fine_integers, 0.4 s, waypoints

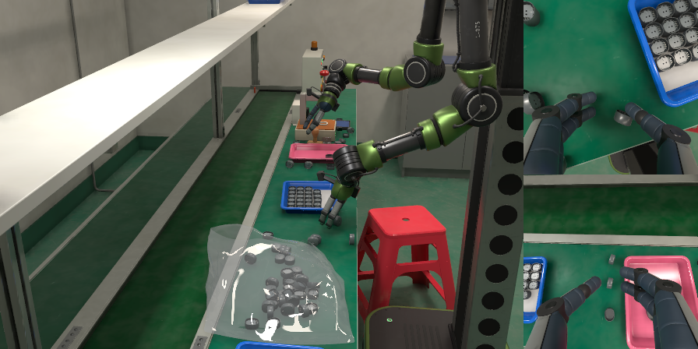R 469 -352 152, 52 7 -85, 14 -99 0, 26, tips 0 -22 145, 12 21 147, -12 21 147. L 363 144 31, 32 -15 -94, -34 -94 4, 39, tips 0 29 145, 12 -28 146, -12 -28 146. Base. Camera 305 1668 749, 16 -92 -36, -99 -16 -2
46854,-35226,15178,-29779,-2092,-8439,2585,0,-2214,14521,1151,2081,14663,-1151,2081,14663,36268,14367,3061,29558,-5001,5271,3930,0,2861,14523,1152,-2798,14626,-1152,-2760,14613,0,0,0

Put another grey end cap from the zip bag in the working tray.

46829,-35229,15186,-29779,-2090,-8433,2646,0,-2240,14528,1151,2054,14618,-1152,2054,14618,34652,15370,4809,29637,-5438,5076,3951,0,2836,14515,1151,-2810,14619,-1151,-2771,14606,-1,3,2
